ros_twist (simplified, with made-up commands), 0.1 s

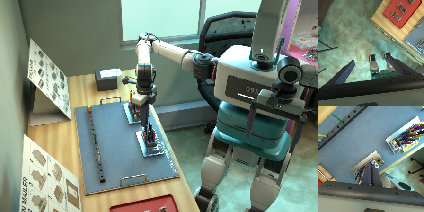R 269 -401 110, 0 -1 -100, -100 -2 0, 5. L 350 129 314, 0 0 -100, 0 -100 0, 128. Base. Camera 1253 233 1035, -71 -40 -58, -51 86 2

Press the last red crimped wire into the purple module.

right_twist: {linear: {x: 0.000, y: 0.000, z: 0.000}, angular: {x: 0.00, y: 0.00, z: 0.00}}
right_gripper: {position: 0.020}
left_twist: {linear: {x: 0.000, y: 0.000, z: 0.000}, angular: {x: 0.00, y: 0.00, z: 0.00}}
left_gripper: {position: 0.128}
cmd_vel: {linear: {x: 0.000, y: 0.000}, angular: {z: 0.00}}
